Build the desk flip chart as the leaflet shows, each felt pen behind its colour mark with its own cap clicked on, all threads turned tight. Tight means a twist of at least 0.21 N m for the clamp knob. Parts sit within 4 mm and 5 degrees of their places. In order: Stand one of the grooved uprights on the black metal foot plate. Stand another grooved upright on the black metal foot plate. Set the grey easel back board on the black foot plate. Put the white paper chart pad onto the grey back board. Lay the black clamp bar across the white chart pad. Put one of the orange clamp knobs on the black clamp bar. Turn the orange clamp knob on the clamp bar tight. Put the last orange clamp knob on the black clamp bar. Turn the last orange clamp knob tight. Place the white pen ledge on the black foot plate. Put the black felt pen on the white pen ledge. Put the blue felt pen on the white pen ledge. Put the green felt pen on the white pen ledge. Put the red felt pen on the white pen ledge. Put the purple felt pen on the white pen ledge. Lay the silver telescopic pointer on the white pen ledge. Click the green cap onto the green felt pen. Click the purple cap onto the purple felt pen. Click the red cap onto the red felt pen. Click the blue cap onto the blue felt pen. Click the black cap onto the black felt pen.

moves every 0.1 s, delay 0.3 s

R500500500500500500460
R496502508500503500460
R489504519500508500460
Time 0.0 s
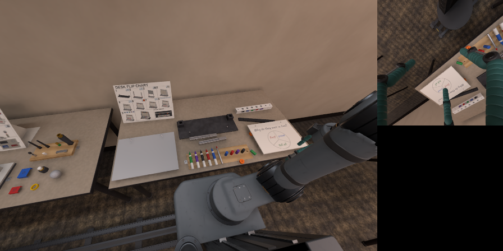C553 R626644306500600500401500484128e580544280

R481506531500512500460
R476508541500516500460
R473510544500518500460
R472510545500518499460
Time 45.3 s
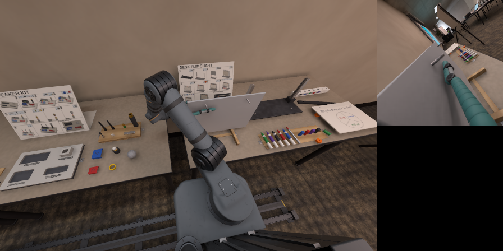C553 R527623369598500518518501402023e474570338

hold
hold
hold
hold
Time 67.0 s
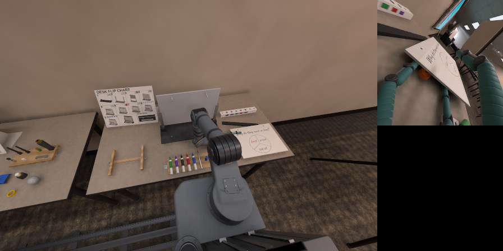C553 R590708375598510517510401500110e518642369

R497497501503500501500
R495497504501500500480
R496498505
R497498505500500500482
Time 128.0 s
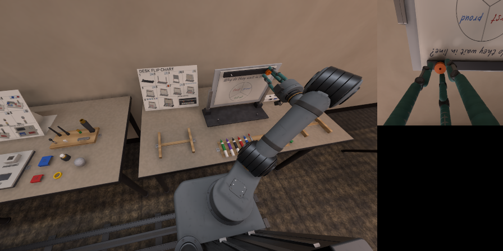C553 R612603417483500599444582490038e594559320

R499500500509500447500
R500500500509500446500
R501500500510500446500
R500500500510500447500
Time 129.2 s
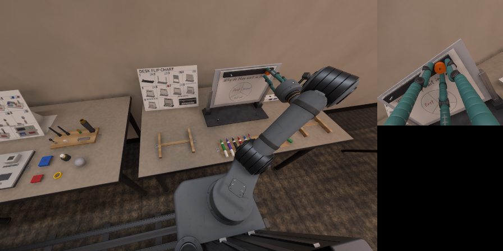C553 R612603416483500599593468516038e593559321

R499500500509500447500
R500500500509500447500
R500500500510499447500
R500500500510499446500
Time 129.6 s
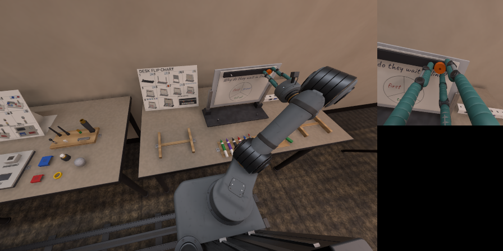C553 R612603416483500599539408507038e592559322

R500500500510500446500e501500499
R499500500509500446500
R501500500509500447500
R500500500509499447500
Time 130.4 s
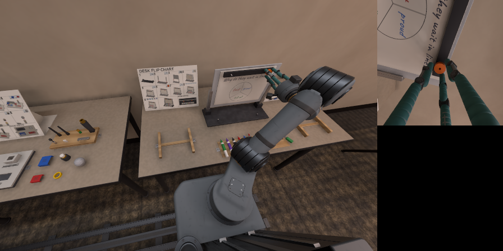C553 R612603416483500599406469484038e591560322

hold
R500500500500500500462
hold
hold
hold
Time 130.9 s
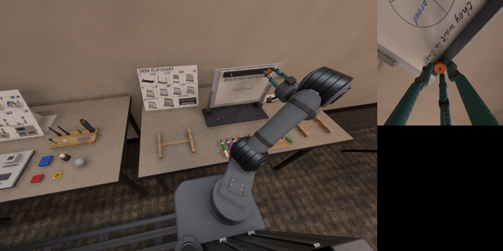C553 R612603416483500599402486483038e591560322

hold
hold
R500500500499500504500
R500500500496500523500
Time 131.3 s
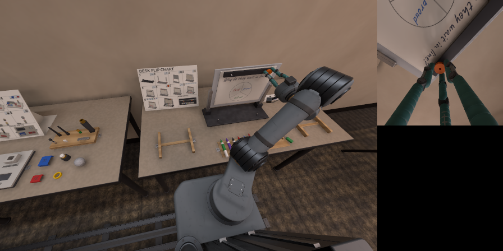C553 R612603417483500599402486483031e591560322

R500500500492500543500
R500500500491501552500
R500500500490501554500
R500500500490500554500
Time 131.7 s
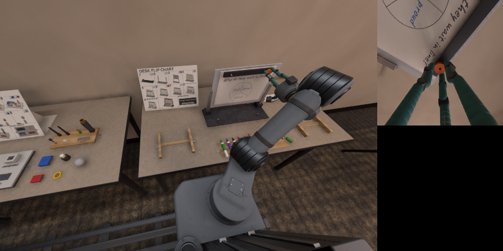C553 R612603417483500599406471484030e592560322

R500500500490501554500
R500500500490501553500
R500500500490501553500
R500500499490501554500
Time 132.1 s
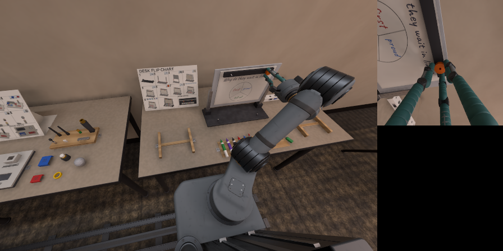C553 R612603417483500599466406494030e592560322

R500500499490501554500
R500500500490501554500
R500500500490501554500
R500500500490501553500
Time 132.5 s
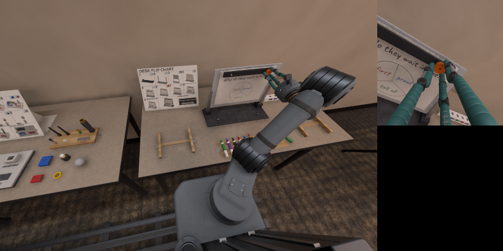C553 R612603417483500598546412508030e592559322

R500500500490501553500
R500500499490501554500
R500500499490501554500e503498496
R500500500490501554500
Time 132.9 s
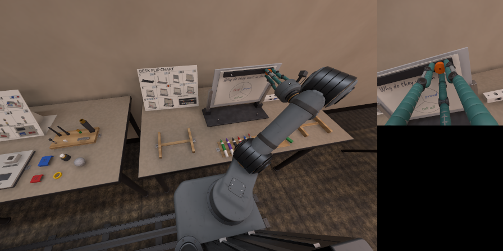C553 R612603417483500598595475517030e593559322

R500500499490500554500
R500500500490500554500
R500500500490500553500
R500500500490500553500
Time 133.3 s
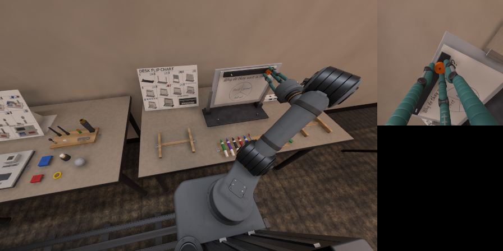C553 R612603417483499599587547515030e594559321

R500500500490501554500
R500500500490501554500
R500500499490500554500
R500500499490500554500
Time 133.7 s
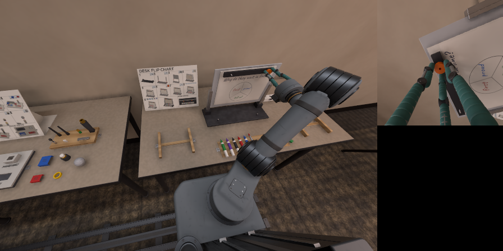C553 R612603417483499599525597505030e594559321

R500500500490500554500
R500499500490500553500
R500500500490500549500
R500500499494500531500
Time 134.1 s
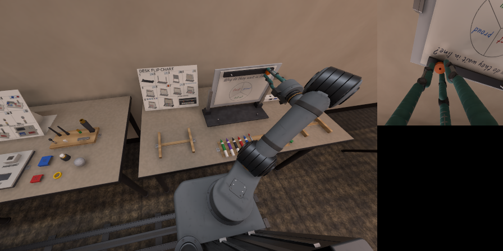C553 R612603417483499599437577490030e594559321

R500500499498500511500
hold
hold
R500499500499500500510
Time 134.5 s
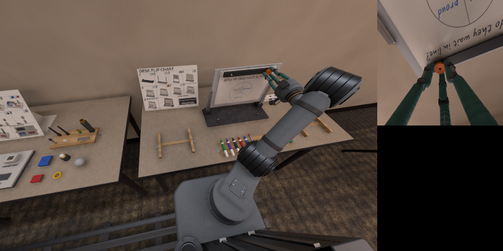C553 R612603417483499598406528484030e595559320

R500499500499500500508
hold
R500500499
R500501500501500496500
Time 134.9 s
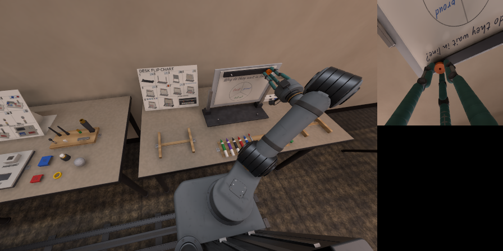C553 R612603417483500599405528483032e594559320

R500501500504500477500
R500500500508500457500
R500500500510500448500
R500500500510500446500
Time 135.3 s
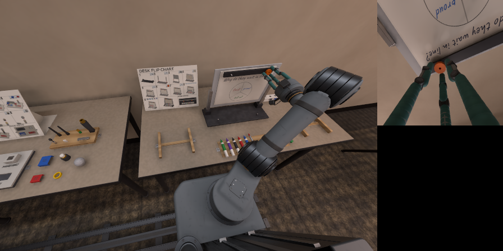C553 R612603417483500599408535484038e594559320

R500500500509500446500
R499500500509500446500
R500500500509500446500e502499499
R500500500510500446500
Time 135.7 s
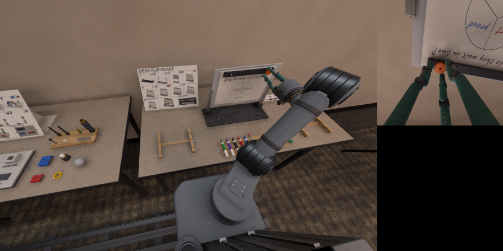C553 R612603417483500599460591493038e594559321

R501500499510500446500
R500501500509500447500
R499500501509500447500
R500500500510500446500
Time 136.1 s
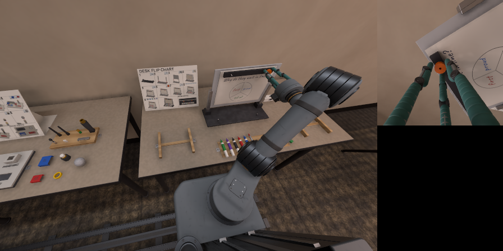C553 R612603417483500599541591507038e594559321

R500500500510500446500
R500500500509499446500
R500500500509499446500
R500500500510500447500
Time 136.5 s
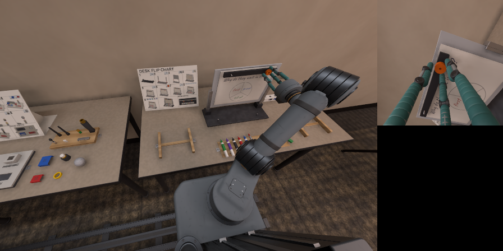C553 R612603417483500599590540515038e593559321

R500500500510500447500
R499500500510500446500
R500500500510500446500
R500500500509500446500
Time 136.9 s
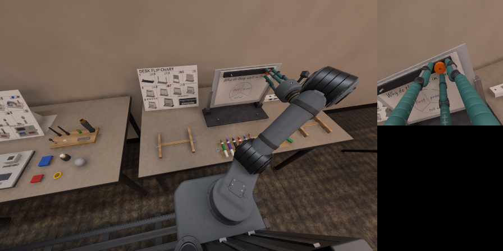C553 R612603416483500599590459515038e593559321

R500500500509500446500e502499498
R500500500509499447500
R501500499510499447500
R500500500510499446500
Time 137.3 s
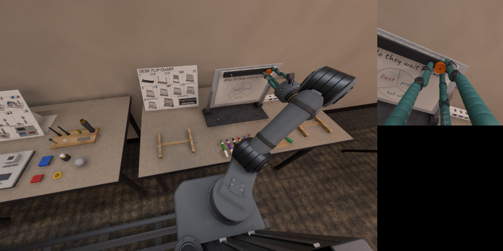C553 R612603417483500599530405505038e592559322

R499500501509500446500
R500500500509500446500
R500500500510500447500
R501500500509500450500
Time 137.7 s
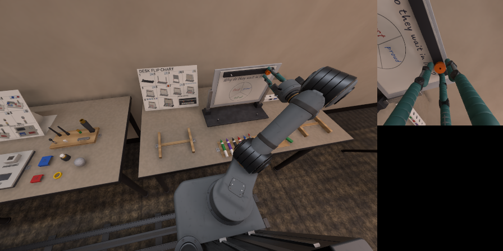C553 R612603416483500599442419490038e592559322

R500500501505500469500
R500500500502500489500
hold
hold
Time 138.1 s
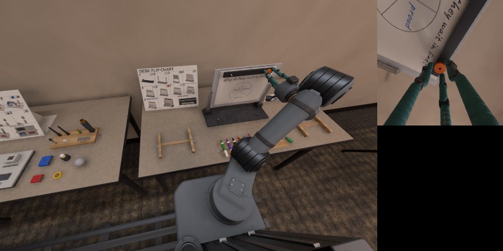C553 R612603417483500599404477484038e591560322

R500500500500500501462
hold
hold
R500500500
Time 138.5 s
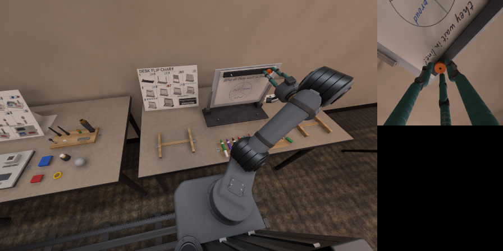C553 R612603417483500599402487484039e591560322

hold
hold
R500500500499500504500
R500500500496500523500
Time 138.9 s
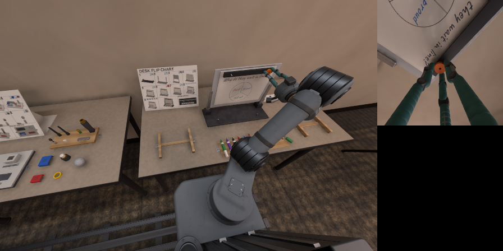C553 R612603417483500599402486484031e592560322

R500500500492500543500
R500500500490500552500
R500500500490500554500
R500500499491500554500
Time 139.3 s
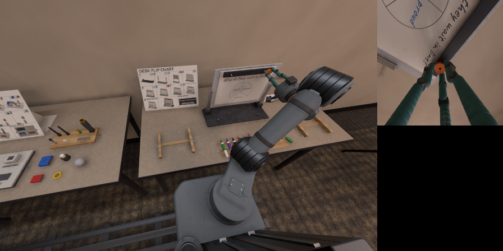C553 R612603417483500599409462484031e592560322

R500500499491500553500
R500500500490500553500
R500500500490501554500
R500500500490501554500
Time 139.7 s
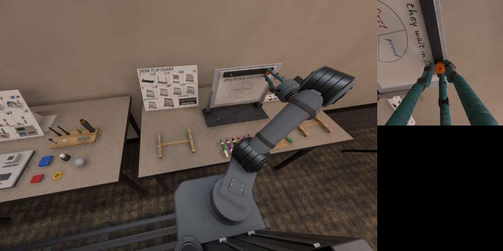C553 R612603416483500599466406494031e592560322

R500500500490501554500
R500500500490501554500
R500500500490501554500
R500500500490501553500
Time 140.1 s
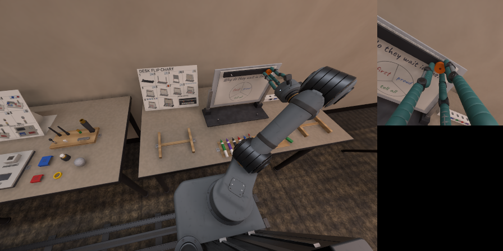C553 R612603417483500598546412508031e593559322

R500500499490501553500
R500500499490501554500
R500500500490501554500
R500500500490501554500
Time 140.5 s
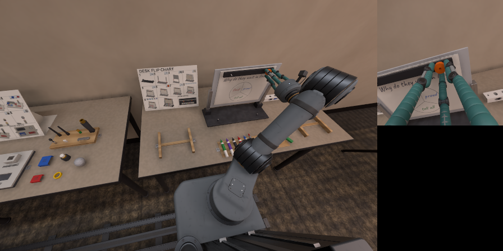C553 R612603417483500598595475517031e593559321

R500500500490501554500
R500500500490501554500
R500500500490501553500
R500500500490501553500
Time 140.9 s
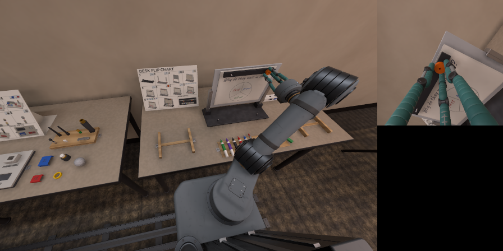C553 R612603417483500599582556514031e593559321

R500500500490501554500
R500500500490501554500e503498497
R500500499490500554500
R500500499491500554500
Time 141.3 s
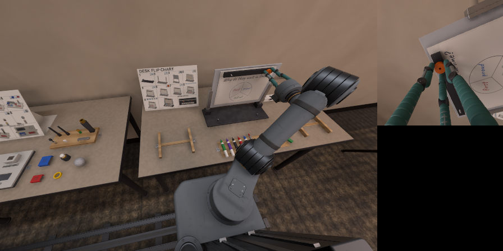C553 R612603417483500599515599503030e593559321

R500500500490500554500
R500500500490500553500
R500500499491501550500
R500500499494501531500
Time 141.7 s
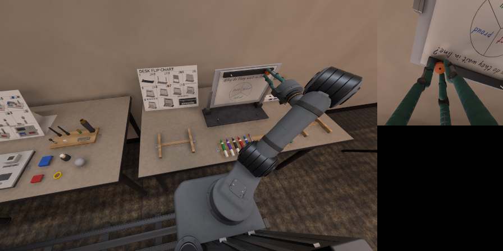C553 R612603417483500599437577489030e595559320

R500500500498500511500
hold
hold
R500500500500500499510
